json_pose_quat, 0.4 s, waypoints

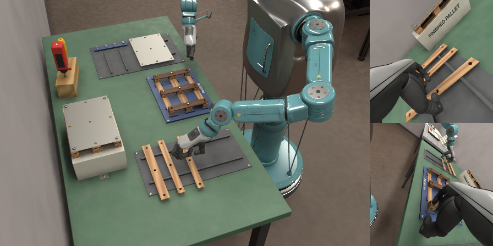R 377 -142 64, -6 3 -100, 43 90 0, 21, tips 17 22 106, 17 72 108, 6 44 74. L 577 366 29, 0 0 -100, -100 3 0, 21, tips 16 -21 106, 17 -71 108, 6 -44 74. Base. Camera 864 1145 1016, -24 -67 -70, -94 33 0
{"right": {"position": [0.377, -0.142, 0.064], "rotation": [0.032, -0.221, -0.975, -0.007], "gripper": 0.021, "thumb": [0.017, 0.022, 0.106], "index": [0.017, 0.072, 0.108], "middle": [0.006, 0.044, 0.074]}, "left": {"position": [0.577, 0.366, 0.029], "rotation": [0.001, 0.695, -0.719, 0.000], "gripper": 0.021, "thumb": [0.016, -0.021, 0.106], "index": [0.017, -0.071, 0.108], "middle": [0.006, -0.044, 0.074]}, "base": [0.000, 0.000, 0.000]}

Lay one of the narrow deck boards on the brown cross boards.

{"right": {"thumb": [0.017, 0.021, 0.107], "index": [0.017, 0.073, 0.108]}, "left": {"position": [0.576, 0.367, 0.017], "gripper": 0.022, "thumb": [0.016, -0.022, 0.106], "index": [0.017, -0.072, 0.108]}}
